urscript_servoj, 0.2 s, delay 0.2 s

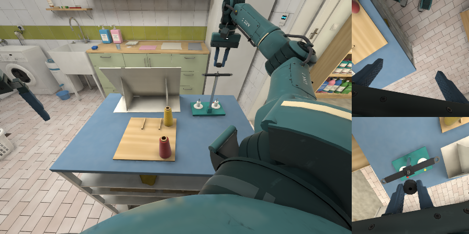R joints 117 76 -93 59 -97 113 -145, 390 -632 298, 1 0 -100, 80 60 1, 26. L joints 116 22 -93 86 -67 98 -115, 460 69 318, 0 0 -100, 0 100 0, 110. Torso joints 434. Base. Head -44 42. Camera 90 -58 509, 54 -52 -67, -69 -72 0
servoj([2.0409, 1.3319, -1.6183, 1.0325, -1.6853, 1.9717, -2.5367]) # right
rq_move(194) # right
servoj([2.0210, 0.3892, -1.6296, 1.4977, -1.1624, 1.7119, -2.0150]) # left
rq_move(0) # left
set_torso([0.434])
set_base([0.000, 0.000, 0.0000])
set_head([-0.7660, 0.7309])

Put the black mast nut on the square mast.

servoj([2.0241, 1.4102, -1.6120, 1.1993, -1.6572, 1.9726, -2.4427]) # right
rq_move(255) # right
